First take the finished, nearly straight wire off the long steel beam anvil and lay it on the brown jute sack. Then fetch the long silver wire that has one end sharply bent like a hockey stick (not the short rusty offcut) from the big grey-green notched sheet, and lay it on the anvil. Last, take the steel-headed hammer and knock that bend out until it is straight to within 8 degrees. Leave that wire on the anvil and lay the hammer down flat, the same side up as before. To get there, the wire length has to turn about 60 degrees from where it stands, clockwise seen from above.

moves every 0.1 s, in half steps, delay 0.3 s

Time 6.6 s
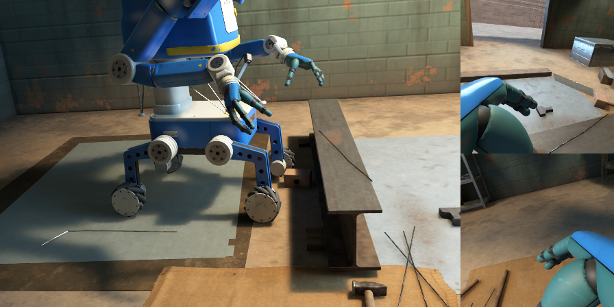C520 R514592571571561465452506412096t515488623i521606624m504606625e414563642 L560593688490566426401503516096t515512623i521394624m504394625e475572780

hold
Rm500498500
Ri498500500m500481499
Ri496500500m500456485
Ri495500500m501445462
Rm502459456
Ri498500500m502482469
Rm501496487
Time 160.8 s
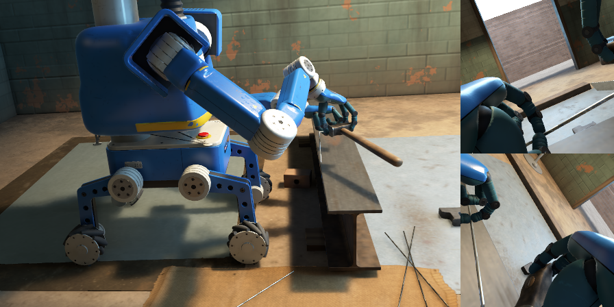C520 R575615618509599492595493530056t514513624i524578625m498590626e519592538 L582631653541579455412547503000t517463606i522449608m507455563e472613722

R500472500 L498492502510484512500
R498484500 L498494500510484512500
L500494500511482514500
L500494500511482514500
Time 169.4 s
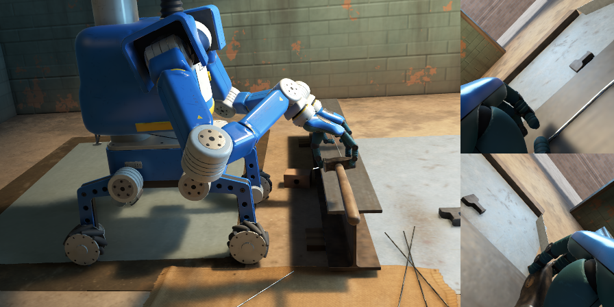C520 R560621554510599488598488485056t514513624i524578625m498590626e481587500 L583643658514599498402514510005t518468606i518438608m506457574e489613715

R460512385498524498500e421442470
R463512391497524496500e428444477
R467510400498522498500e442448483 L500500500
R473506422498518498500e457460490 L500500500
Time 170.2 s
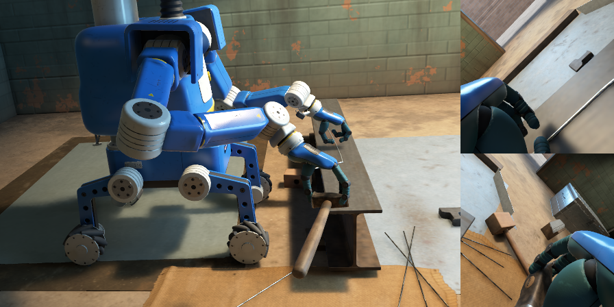C520 R547626514508599485589486457056t514513624i524578625m498590626e451567487 L583643658514599498401514510005t518468606i518438608m506457574e490612716

hold
hold
L498514500
L496524501500502500500
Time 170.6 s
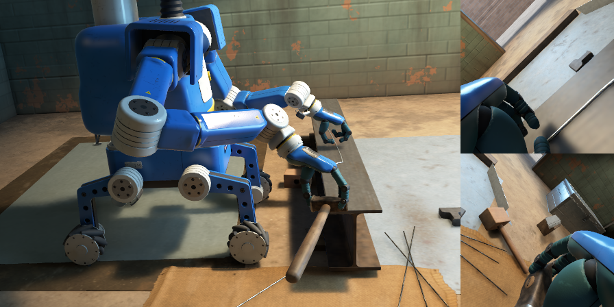C520 R546627512508598484588486455056t514513624i524578625m498590626e450566487 L583643658514599498402514510005t518468606i518438608m506457574e490612716

L496522501
L498510500
hold
hold
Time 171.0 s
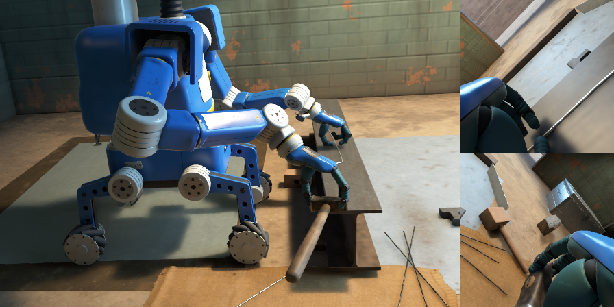C520 R546627512508598484588486455056t514513624i524578625m498590626e450566487 L583646658514599498402514511005t518468606i518438608m506457574e489612716

hold
L500504500
L500506500
L500510500
L500510502
L500512502
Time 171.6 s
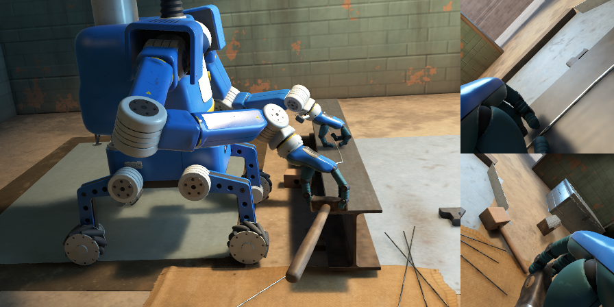C520 R546627512508598484588486455056t514513624i524578625m498590626e450566487 L583646658514599498402514511005t518468606i518438608m506457574e489613716

L500510502
Lt500501502
hold
hold
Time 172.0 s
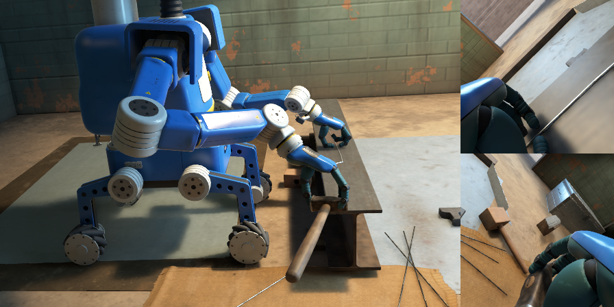C520 R546627512508598484588485455056t514513624i524578625m498590626e450566487 L583647658514599498402514511005t517467605i518438608m506457574e489613716

Lt500496501i500505500
hold
Li500505500
L500508502i500505500
Lt500499501i500505500
Lt500504501i500505500
Lt500502500i500502499
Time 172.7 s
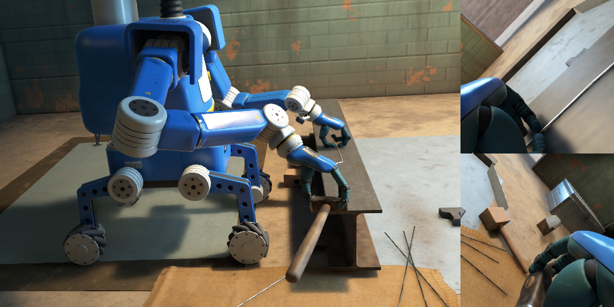C520 R546627512508598484588485455056t514513624i524578625m498590626e450566487 L583647658514599498402514511000t517464605i518442608m506457574e489613716

Lt501499499i501503498m500500498
Lt501497500i501503498m500500497
L498508502m500500497
Lm500500497
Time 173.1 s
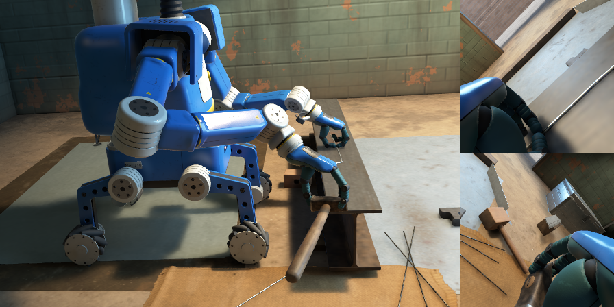C520 R546627512508598484588486455056t514513624i524578625m498590626e450566487 L583647658514599498402514511000t517464605i519447607m506457574e489613716

L498510502m500500497
Lm500500497
Lm500500497
hold
Lm500500497
hold
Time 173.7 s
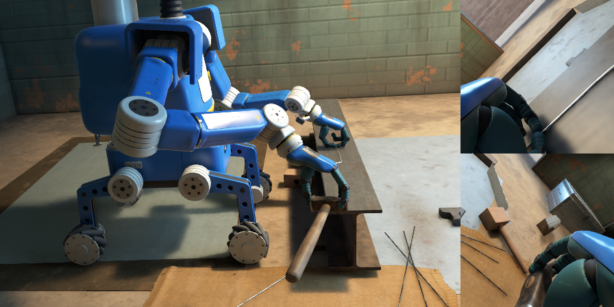C520 R546627512508598484588485455056t514513624i524578625m498590626e450566487 L583647658514599498402514511000t518462604i520448607m507457568e488613716

L500510500
L499506492m500499498
L497502482500498500500
L494502467500496500500
L493502452500492500500
L492502436500490500500
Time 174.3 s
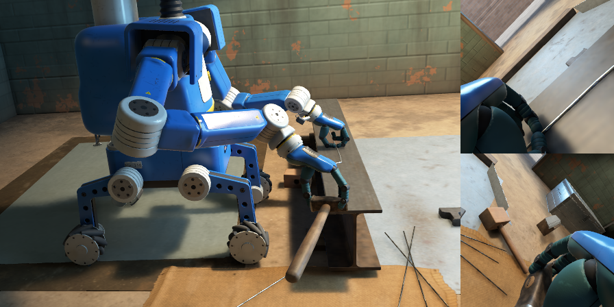C520 R546627512508598484588485455056t514513624i524578625m498590626e450566487 L583647657514599498402514511000t518462605i520448607m507456564e489613715

L490502425500486500500t500497499i500504498m500499499
L488502417500486500500
L488502413500486500500
L489502410500486500500e521516417
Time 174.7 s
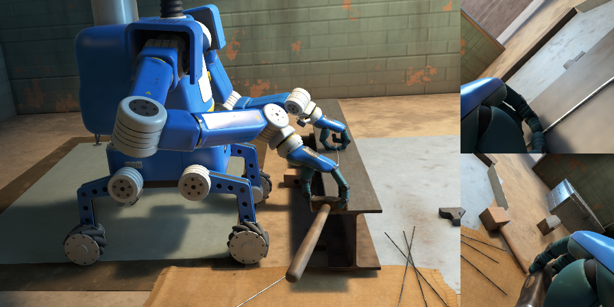C520 R546627512508598484588486455056t514513624i524578625m498590626e450566487 L582647649514599499401514506000t517462605i520448607m507456563e490616708

L489502410500484498500e524510420
L488502413500484498500e536498432
L487502411500484500500e550486442
L487502411500484500500e563478445
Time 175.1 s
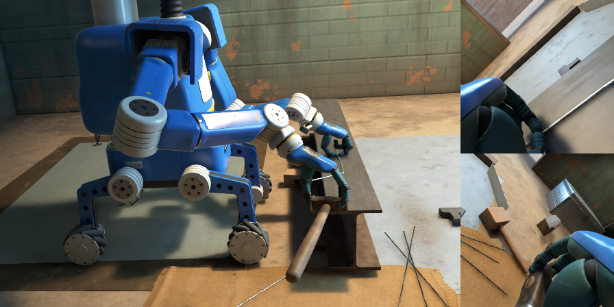C520 R546627512508598484588486455056t514513624i524578625m498590626e450566487 L580647632513599500401513497000t517462605i519448607m507455562e493620692

L490502412500486500500e562476441
L490502412500486500500e543478427
L490502412500484500500e524482412
L487502411500484500500e513482406
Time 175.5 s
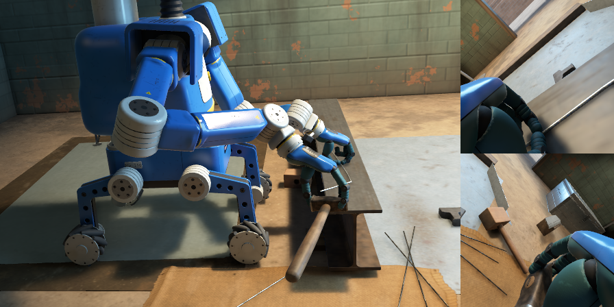C520 R546627512508598484588486455056t514513624i524578625m498590626e450566487 L578647615514599502402514486000t517462605i519448607m507455562e502619681

L488502413498486500500e518474411
L489502421498488500500e531464427
L489502431500488500500e539458438
L492502447500490500500e535460451
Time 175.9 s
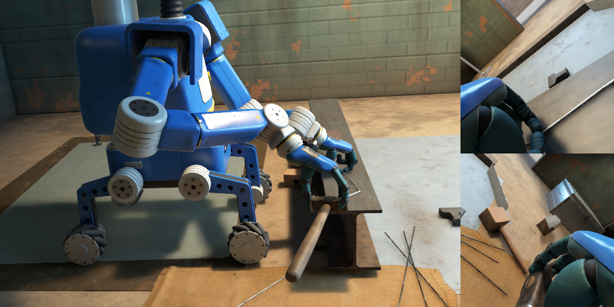C520 R546627512508598484588486455056t514513624i524578625m498590626e450566487 L576647598514599504404514476000t517462605i519448607m507455562e508615665

L494502458500494500500e527466460
L498502478498496500500e516480477
L499502492
hold
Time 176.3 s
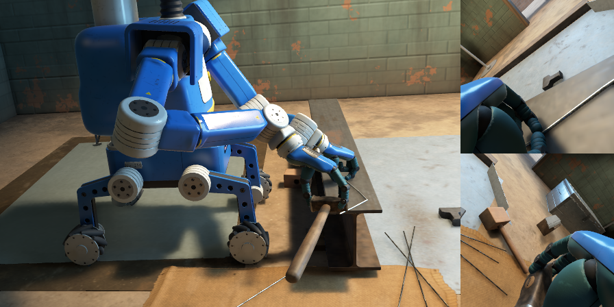C520 R546627512508598484588486455056t514513624i524578625m498590626e450566487 L574647584513599505406514468000t517462605i519448607m507455562e515608653

hold
L502500500500500500500
L506498499500498500500e511488494
L512498498500496500500e518480488
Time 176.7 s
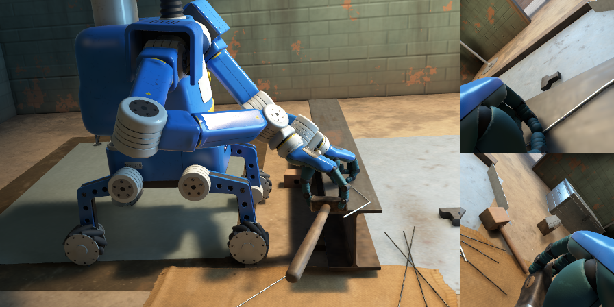C520 R546627512508598484588486455056t514513624i524578625m498590626e450566487 L574647581513599504407514466000t517462605i519448607m507455562e517605650

L518498497500492500500e519476482
L519498494500492500500e514476479
L517498495500492500500e512478479
L510498498e508484486
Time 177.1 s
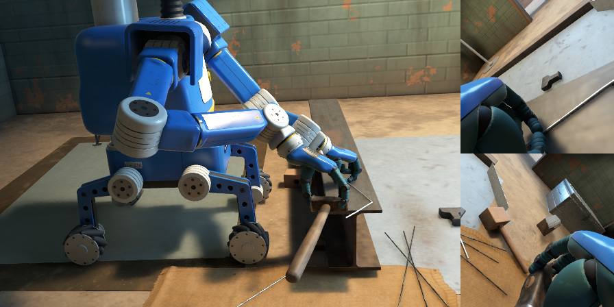C520 R546627512508598484588486455056t514513624i524578625m498590626e450566487 L575647580513599505408514464000t517462605i519448607m507455562e519604650

L504498499e502492491
Le501498496
hold
hold
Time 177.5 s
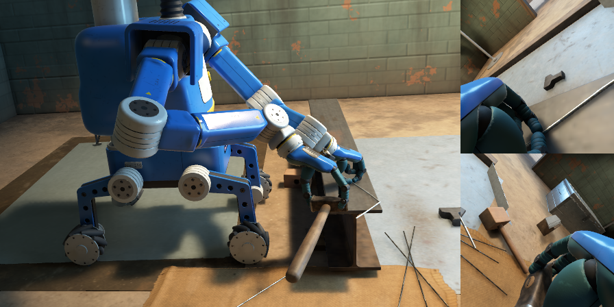C520 R546627512508598484588486455056t514513624i524578625m498590626e450566487 L578647579512599506409514460000t517462605i519448607m507455562e521600646

Lt501499499i500502499
Lt499500500i500501500
Lt500502500i500498500
Lt500505502i500495500
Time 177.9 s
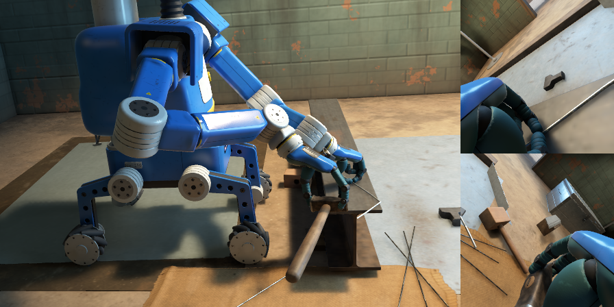C520 R546627512508598484588486455056t514513624i524578625m498590626e450566487 L578647579512599506409514460000t517462605i519448607m507455562e522600646

Lt500508501i499489500m500500502
Lt501504500i499491500m500501506
Lt501503500m500500507
Lm500500506
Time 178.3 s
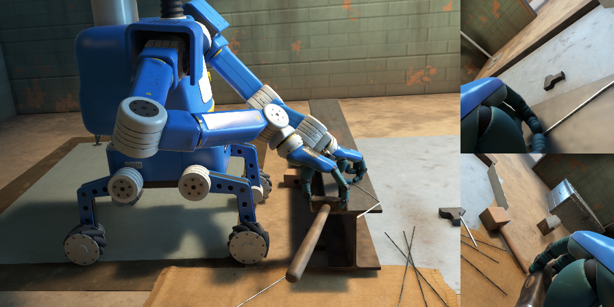C520 R546627512508598484588486455056t514513624i524578625m498590626e450566487 L578647579512599506409514460000t517465606i519445608m507455562e522600646

Lt500501501m500500505
Lm500501504
Lm500501503
Lt500501501
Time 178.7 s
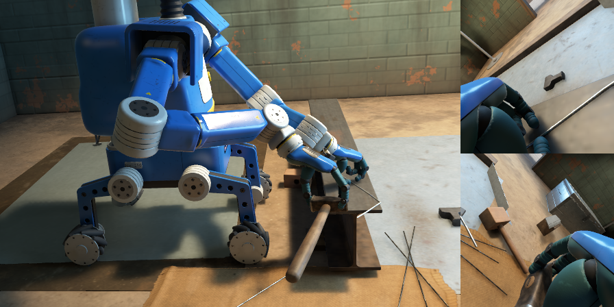C520 R546627512508598484588486455056t514513624i524578625m498590626e450566487 L578647579512599506409514460007t518469606i518437608m507455570e522600647

Lm500500501
L498498500
L500484500e510488498
L500468500500502500500t500508501i499494500e523478504
L501460496500512500500t498518503i497482503e535470512
L502462489500524502500t498518510i497475515e542466518
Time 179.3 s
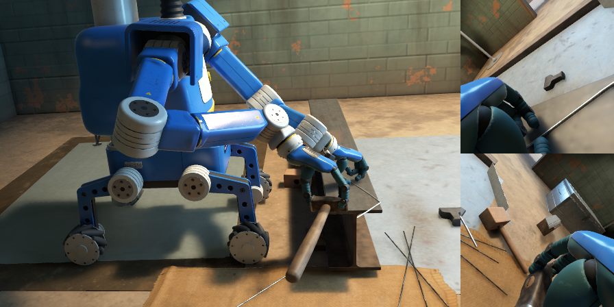C520 R546627512508598484588486455056t514513624i524578625m498590626e450566487 L578647579512599506409514460007t518469606i518437608m507456574e522600647

L505462485501532504500t498522516i498466516e547460522
L505464483503538506500t501528512i500474509e543460522
L505464483503540506500t502523506e534468520
L505470483501542508500t500513500
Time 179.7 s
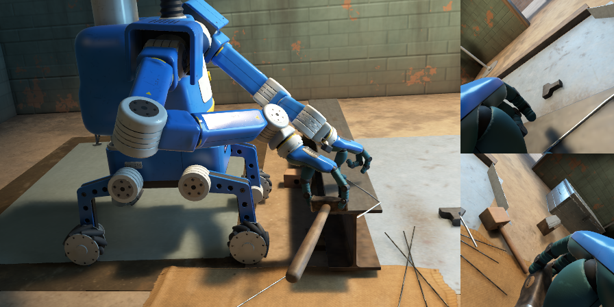C520 R546627512508598484588486455056t514513624i524578625m498590626e450566487 L579639578512599505406513470036t516486614i515415619m507456574e527595649

L505478483501542508500t498504499i500499500
L505486483501542506500
L503492485501540506500
L503494485501540506500
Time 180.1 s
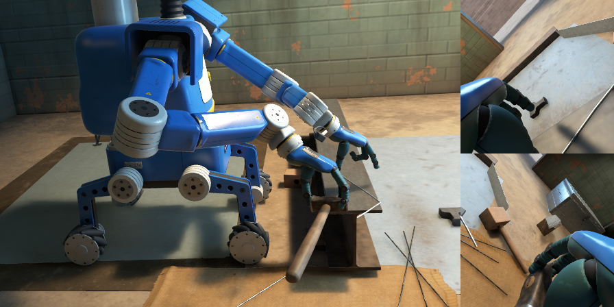C520 R546627512508598484588486455056t514513624i524578625m498590626e450566487 L580633574509600504400509497071t517512623i515395623m507456574e535589654

L504496487501540506500
L503496485501542504500
L506496487501540506500
L505496485501540506500e514478508
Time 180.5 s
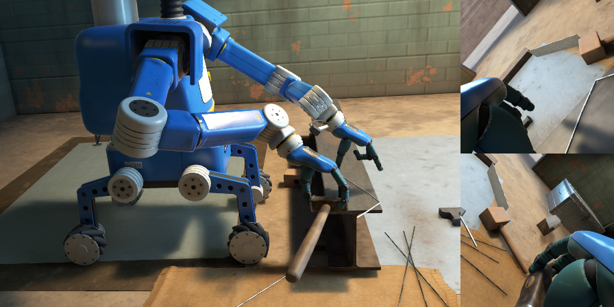C520 R546627512508598484588486455056t514513624i524578625m498590626e450566487 L581632571506600503403505524072t515512623i515394624m507456574e537586658

L505496485501540506500
L503496485501542506500
L503496485501542506500
L503496485501540506500
